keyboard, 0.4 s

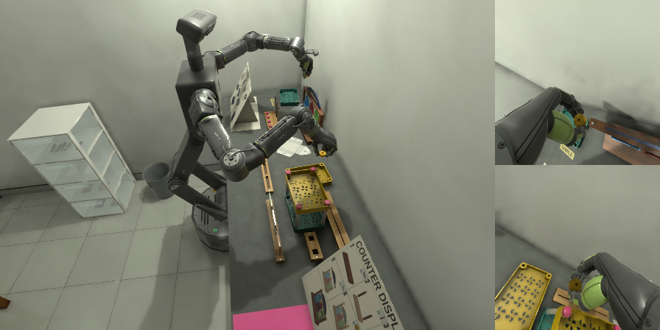R 252 694 765, 0 100 0, 100 0 -1, 20, tips 14 28 124, 24 63 125, 6 63 125, -11 43 56, -22 42 51. L 294 658 1418, 0 100 -1, -62 -1 -78, 19, tips 16 -28 124, 24 -62 125, 6 -63 125, -10 -43 56, -22 -42 51. Base. Camera 925, -6 69 72, 100 8 0

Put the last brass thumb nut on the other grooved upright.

R> d5 w23 q2 x15 L> d2 f11 s1 x15
